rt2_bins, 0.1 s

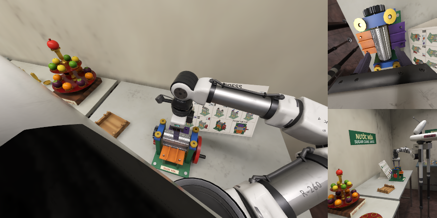R 499 154 227, 1 0 -100, 95 30 1, 68. Base. Head 34 49. Camera 234 44 671, 54 37 -75, 57 -82 0

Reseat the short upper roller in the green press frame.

0 129 122 140 128 129 128 4 128 128 128 128 128
